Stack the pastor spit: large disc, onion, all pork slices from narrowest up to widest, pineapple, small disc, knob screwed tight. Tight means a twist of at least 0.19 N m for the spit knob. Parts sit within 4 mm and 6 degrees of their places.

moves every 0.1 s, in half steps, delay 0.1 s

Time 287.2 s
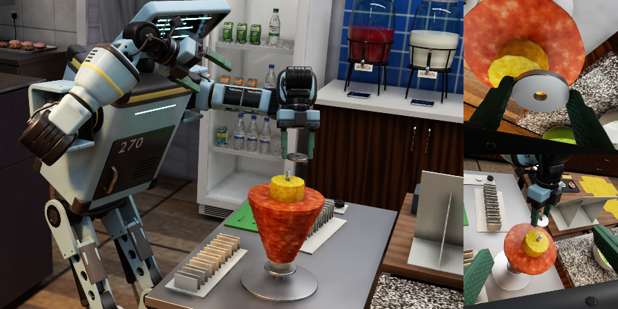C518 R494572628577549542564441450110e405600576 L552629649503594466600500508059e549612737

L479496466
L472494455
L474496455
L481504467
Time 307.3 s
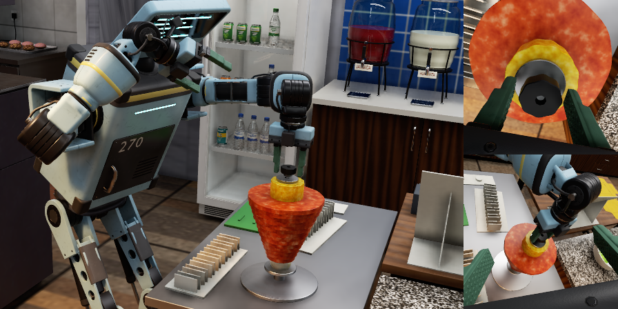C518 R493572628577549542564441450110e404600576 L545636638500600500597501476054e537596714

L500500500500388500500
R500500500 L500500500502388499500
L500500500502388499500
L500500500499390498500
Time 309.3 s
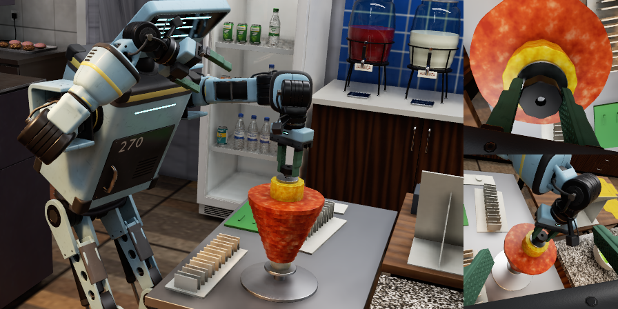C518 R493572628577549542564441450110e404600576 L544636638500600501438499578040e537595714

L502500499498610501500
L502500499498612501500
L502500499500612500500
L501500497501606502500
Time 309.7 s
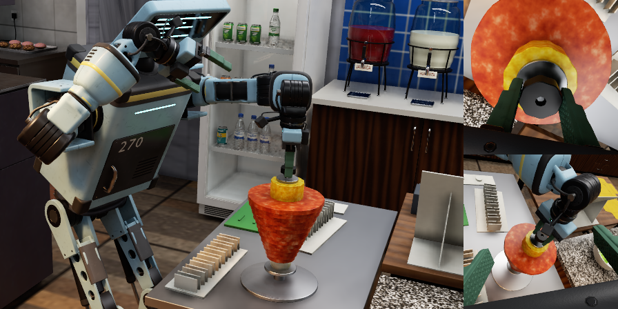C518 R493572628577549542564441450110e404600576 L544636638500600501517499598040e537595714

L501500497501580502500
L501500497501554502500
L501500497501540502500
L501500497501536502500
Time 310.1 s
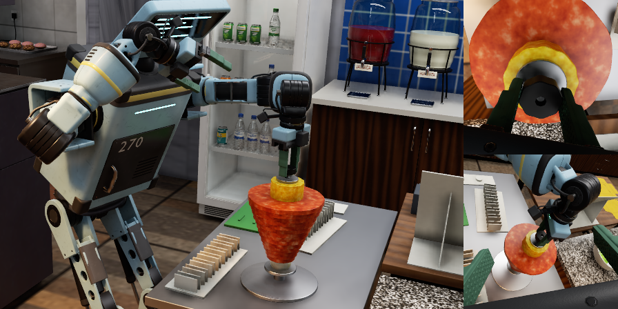C518 R493572628577549542564441450110e404600576 L544636638500600501566499575040e537596714

L501500497501538502500
L501500497501542502500
L501500497501568502500
L501500497501596502500
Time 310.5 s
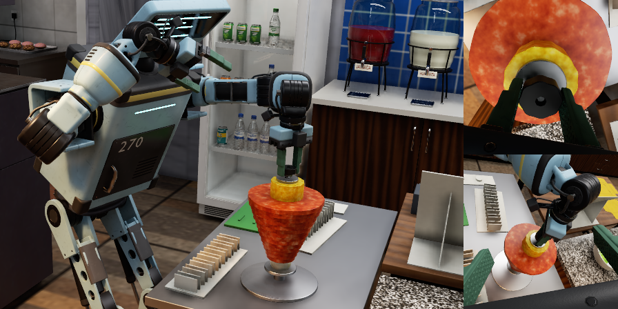C518 R493572628577549542564441450110e404600576 L544636638500600500587499550040e537596714

L501500497501610502500
L501500497501612502500
L499500498501612502500
L499500498501612502500
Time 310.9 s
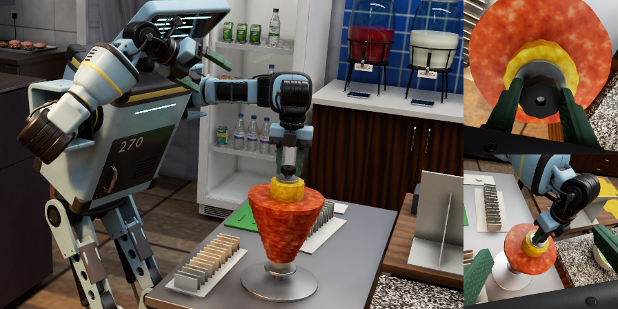C518 R493572628577549542564441450110e404600576 L545636638500600500596500471040e537597714

L499500498501612502500
L499500498503612501500
L499500498503610501500
L499500498503612501500
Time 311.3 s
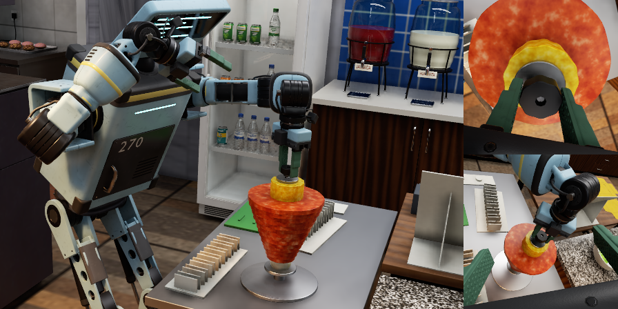C518 R493572628577549542564441450110e404600576 L545636638500600500542500409040e538597714

L499500498503612501500
L499500498503612501500
L499500498502612499500
L499500498502612499500
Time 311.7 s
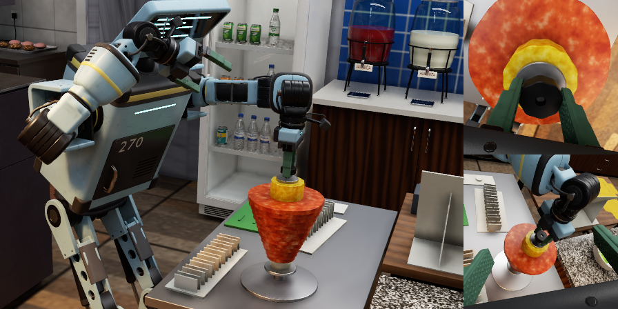C518 R493572628577549542564441450110e404600576 L545636638500600500460499408040e538598714

L500500500502612499500
L500500500502606499500
L500500500502566499500
L500500500502522499500
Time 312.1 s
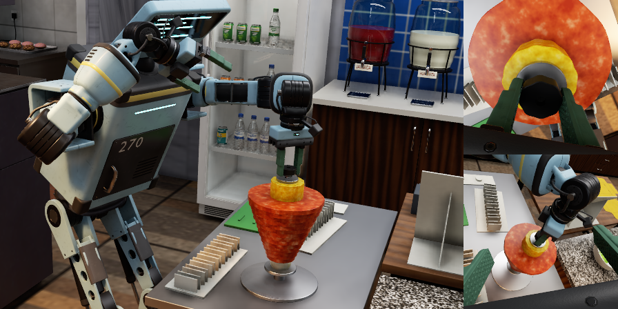C518 R493572628577549542564441450110e404600576 L544636638499600500407499463040e537598714

hold
hold
L500500500502500499514
L500500500502490499500
L500500500502452499500
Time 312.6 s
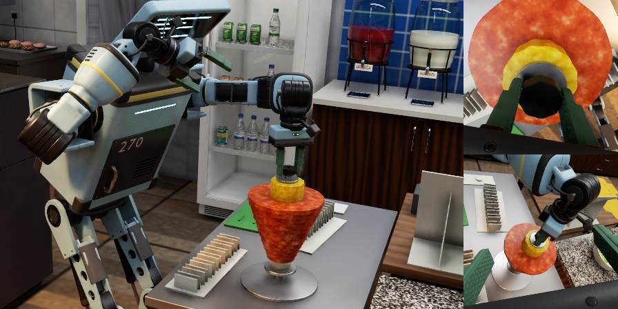C518 R493572628577549542564441450110e404600576 L544636638499600500406499467045e537598713

L500500500500412500500
L500500500499394498500
L500500500500390500500
L500500500500390500500
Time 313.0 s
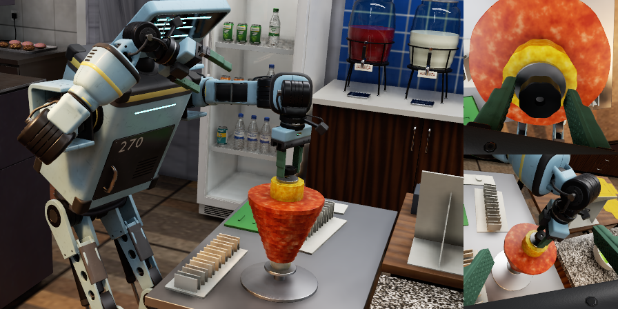C518 R493572628577549542564441450110e404600576 L544636638500600500437500422054e537598713

L500500500500388500500
L500500500502388499500e498490501
L500498500500388500500
L500498500499388498500
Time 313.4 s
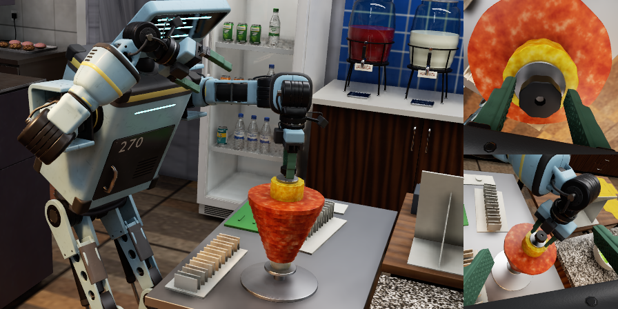C518 R494572628577549542564441450110e404600576 L544636638500600501517501401054e537597713

L500500500500388500500
L500500500500390500500
L500500500500388500500
L500500500500388500500
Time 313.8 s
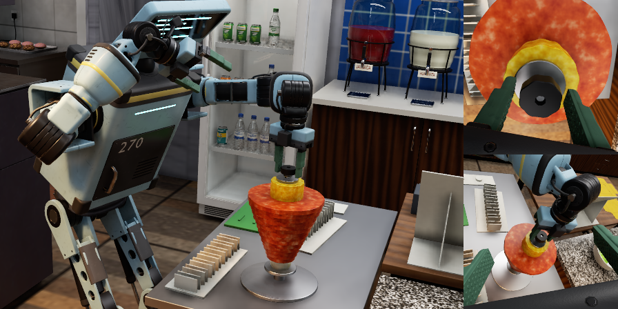C518 R493572628577549542564441450110e405600576 L544636638500600501590501456054e537596714

L500500500500388500500
L500500500502388499500
L500500500502388499500
L500500500499388498500
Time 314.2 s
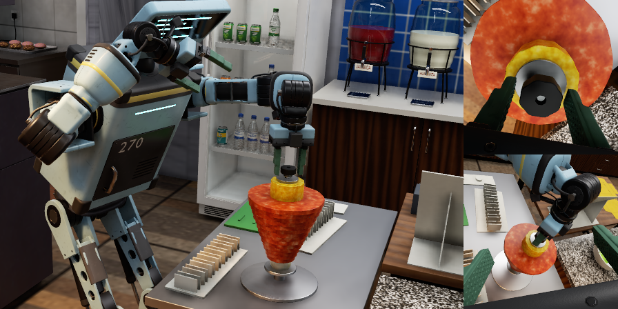C518 R493572628577549542564441450110e405600576 L544636638499600501596500528054e537596714

L500500500499388498500
L500500500500388500500
L500500500500390500500
L500500500500388500500
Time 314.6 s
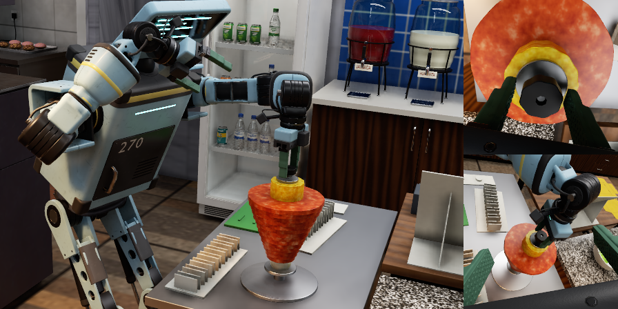C518 R493572628577549542564441450110e405600576 L544636638500600500542500591054e537595714

L500500500500388500500
L500500500502388499500
L500500500502388499500
L500500500500390500500
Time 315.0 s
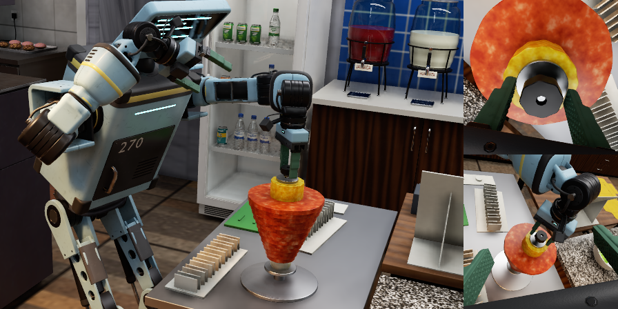C518 R493572628577549542564441450110e405600576 L545636638500600501460499592054e537595714

L500500500500396500476
L500500500500436500500
hold
L502500499500500500500
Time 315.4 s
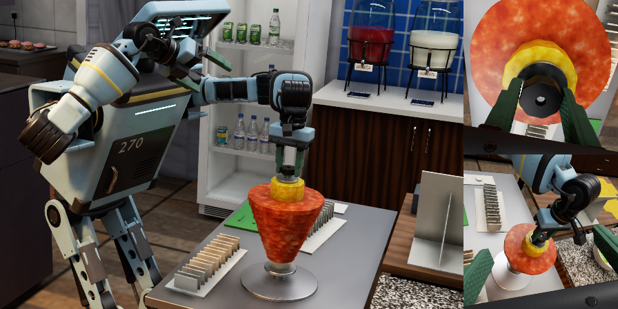C518 R493572628577549542564441450110e405600576 L544636638500600501411499545041e537594714

L500500500500510500500
L500500500500546500500
L500500500500586500500
L502500499500606500500
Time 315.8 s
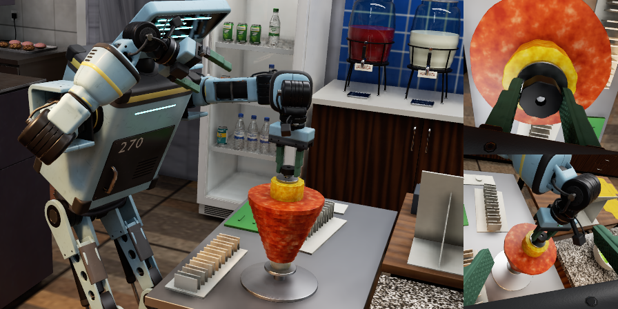C518 R493572628577549542564441450110e405600576 L544636638500600501418499557041e537594714

L502500499500610500500
L502500499498612501500
L502500499498612501500
L502500499501612502500
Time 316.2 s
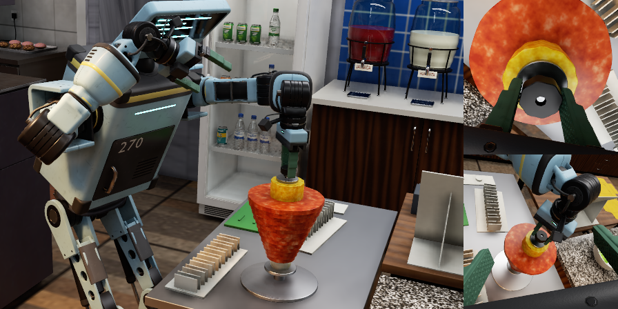C518 R493572628577549542564441450110e405600576 L544636638500600501486499599041e537595714

L501500497501610502500
L501500497499612503500
L501500497501612502500
L501500497500612500500
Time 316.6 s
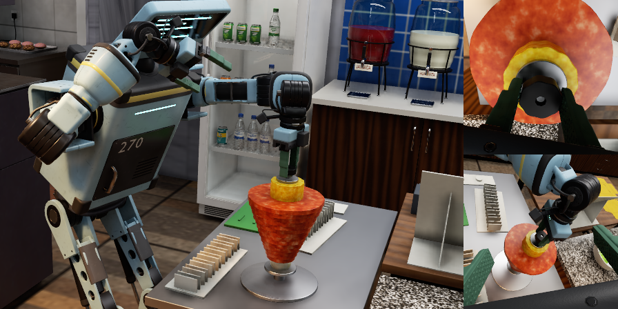C518 R493572628577549542564441450110e405600576 L544636638500600501564500577041e537596714

L501500497498612501500
L501500497499612503500
L501500497499612503500
L501500497499612503500
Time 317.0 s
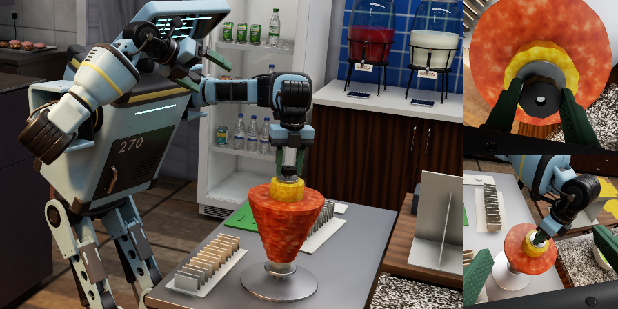C518 R493572628577549542564441450110e405600576 L544636638500600501600500502041e537596714

L499500498501612502500
L499500498501612502500
L499500498501612502500
L499500498501612502500
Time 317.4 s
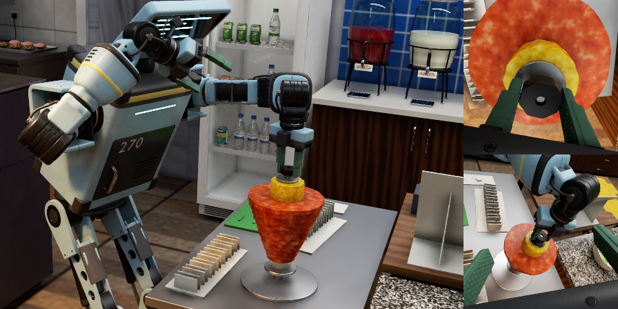C518 R494572628577549542564441450110e405600576 L545636638501600500560500420041e538597714

L499500498501612502500
L499500498501612502500
L499500498503612501500
L499500498503614501500
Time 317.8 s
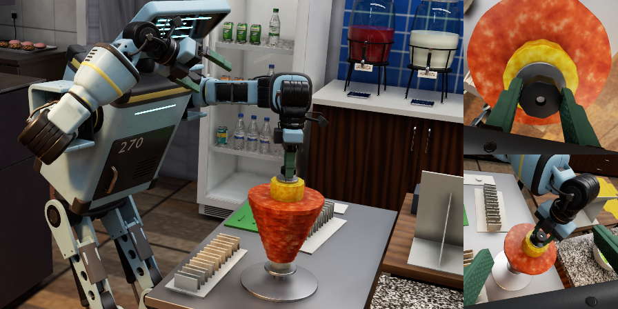C518 R493572628577549542564441450110e405600576 L545637638500600500491500400041e538597714

L499500498503612501500
L500500500503612501500
L500500500503604501500
L500500500502566499500
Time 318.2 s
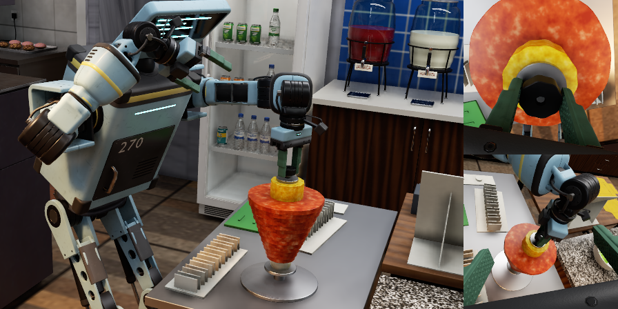C518 R493572628577549542564441450110e405600576 L545637638500600500419500441041e538598714

hold
hold
hold
L500500500502500499514
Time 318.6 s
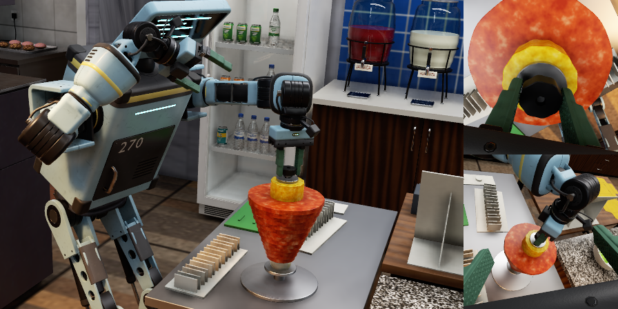C518 R493572628577549542564441450110e405600576 L544637638500600500406500467041e538598714

L500500500502490499500
L500500500502452499500
L500500500500412500500
L500500500500394500500
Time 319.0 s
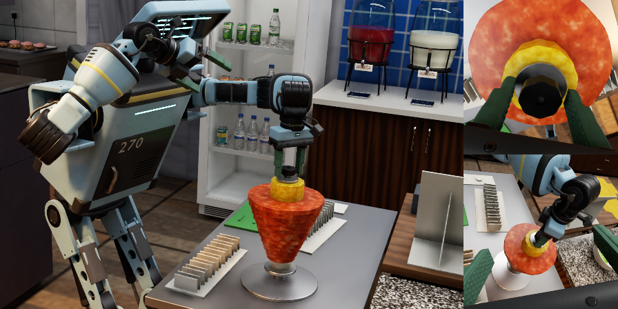C518 R493572628577549542564441450110e405600576 L544637638500600501416500445055e537598713

L500500500500390500500
L500500500502390499500
L500500500502388499500
L500500500499388498500e501492502
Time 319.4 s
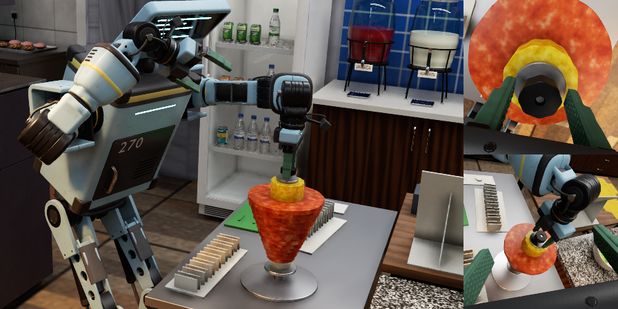C518 R493572628577549542564441450110e405600576 L545637638499600501484501401055e537598713

L500500500499388498500
L500500500500388500500
L500502500500388500500
L500500500500388500500
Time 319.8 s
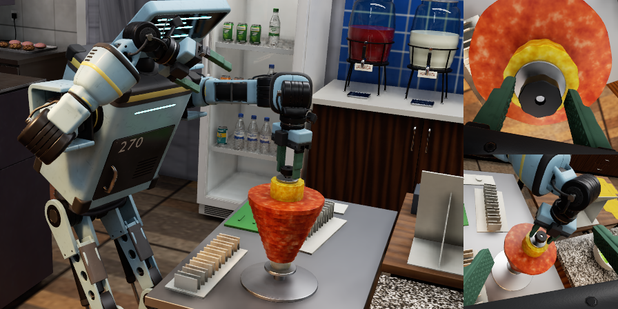C518 R493572628577549542564441450110e404600576 L544637638500600501564501423055e537597713

L500500500499388498500
L500500500499388498500
L500500500500388500500
L500500500500388500500
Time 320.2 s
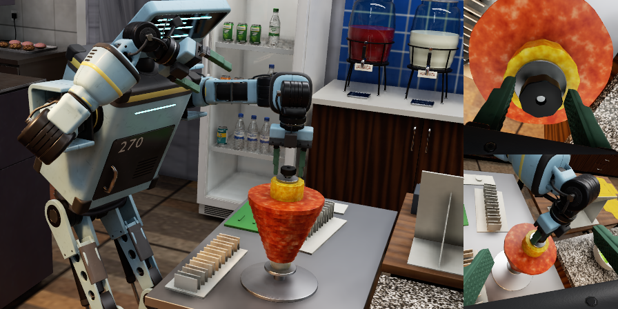C518 R493572628577549542564441450110e404600576 L544637638500600500600500497055e537596714

L500500500500388500500
L500500500500388500500
L500500500500388500500
L500500500502388499500
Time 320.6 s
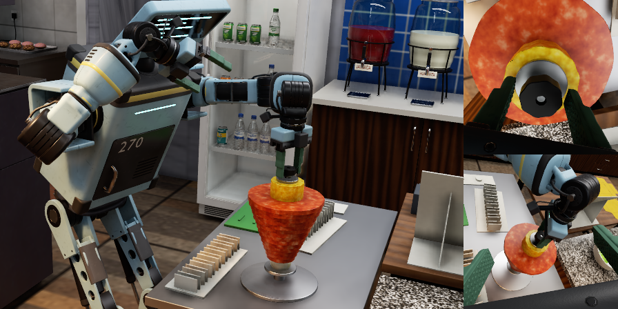C518 R493572628577549542564441450110e404600576 L545637638500600500569500573055e537596714

L500500500502388499500
L500500500500388500500
L500500500499388498500
L500498500500388500500
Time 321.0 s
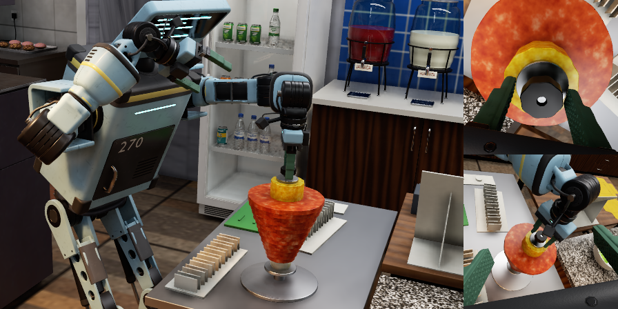C518 R493572627577549542564441450110e404600576 L545637638500600500491500600055e537596714

L500498500500388500500
L500500500500388500500e500492500
L500502500502398499475
L500500500500438500500
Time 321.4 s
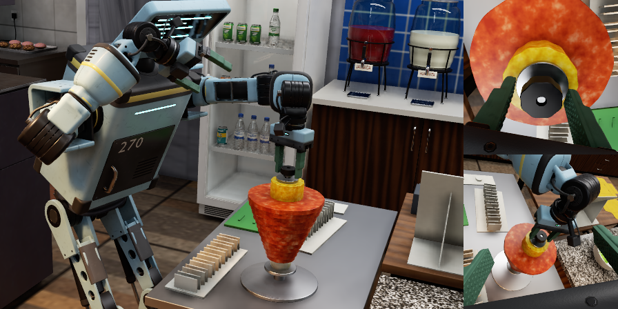C518 R494573628577549542564441450110e404600576 L545637638500600500420500560055e537595714

L500500500500480500500
hold
L500500500500510500500
L500500500500546500500
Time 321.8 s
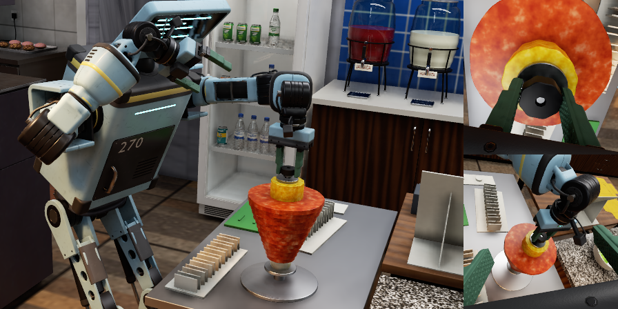C518 R493572628577549542564441450110e405600576 L544637638500600501411499545041e537594714

L500500500500586500500
L502500499500606500500
L502500499500606500500
L502500499500580500500
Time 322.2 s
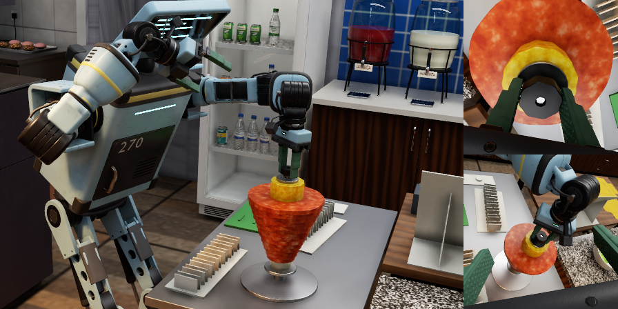C518 R493572628577549542564441450110e405600576 L544637638500600501455499590041e537595714

L502500499500552500500
L502500499500540500500
L502500499500538500500
L502500499500536500500
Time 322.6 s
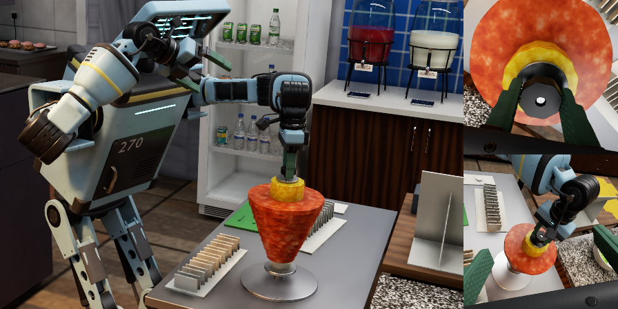C518 R493572628577549542564441450110e405600576 L544637638500600501496499600041e537595714

L502500499501540502500
L502500499501568502500
L502500499500592500500
L501500497500578500500
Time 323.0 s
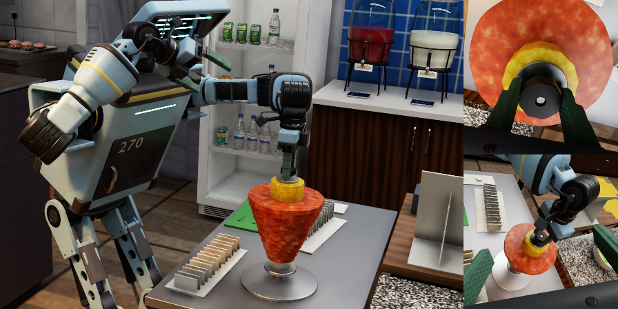C518 R493572628577549542564441450110e405600576 L544637638500600501547499588040e537596714

L501500497500552500500
L501500497500540500500
L501500497500536500500
L501500497500536500500
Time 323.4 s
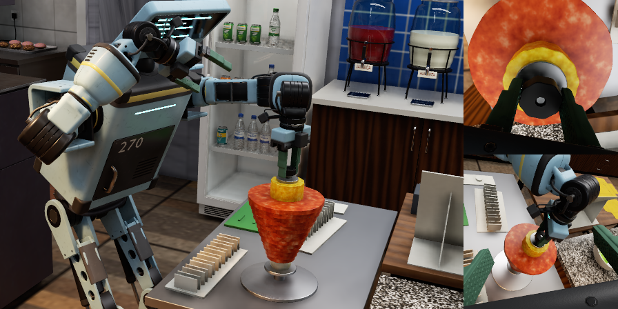C518 R493572628577549542564441450110e405600576 L544637638500600501572499570041e537596714

L501500497500542500500
L501500497501568502500
L501500497501596502500
L501500497499608503500
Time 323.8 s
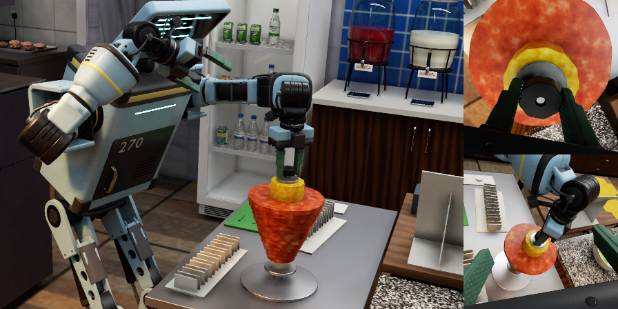C518 R493572628577549542564441450110e405600576 L544637638500600501594500533041e537596714

L501500497499612503500
L501500497499612503500
L499500498499606503500
L499500498501582502500
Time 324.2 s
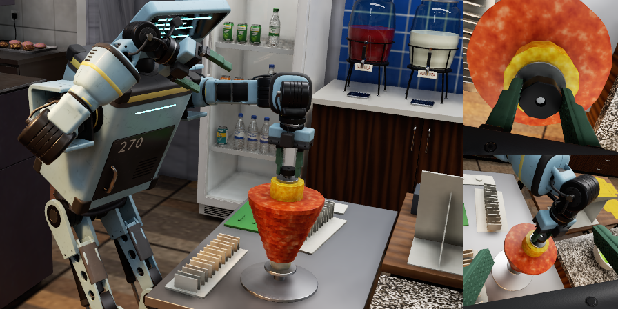C518 R493572628577549542564441450110e405600576 L545637638501600500588500452040e537597714

L499500498501554502500
L499500498501540502500
L499500498501536502500
L499500498501536502500
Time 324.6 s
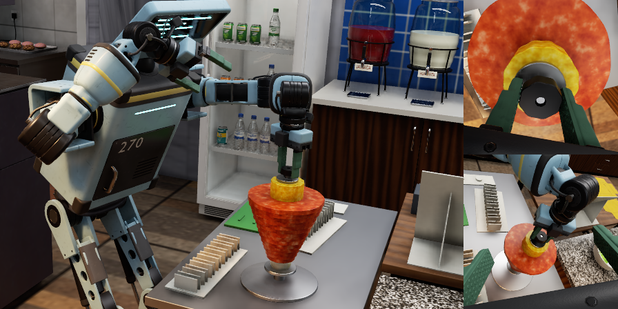C518 R493572628577549542564441450110e405600576 L545637638501600500558500419040e538597714

L499500498501542502500
L499500498501568502500
L499500498501592502500
L499500498501578502500
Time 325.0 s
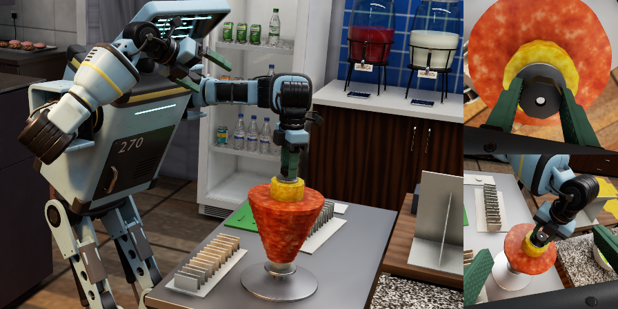C518 R493572628577549542564441450110e405600576 L545637638501600500522500402040e538597714

L499500498503552501500
L499500498503540501500
L499500498503538501500
L499500498503538501500
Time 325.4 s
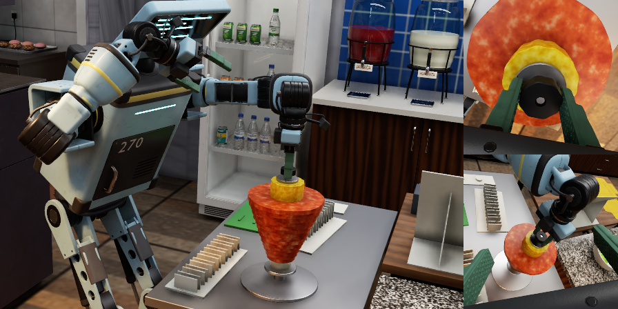C518 R493572628577549542564441450110e405600576 L545637638500600500481500402040e538598714

L499500498503542501500
L499500498503568501500
L499500498500596500500
L500500500500608500500
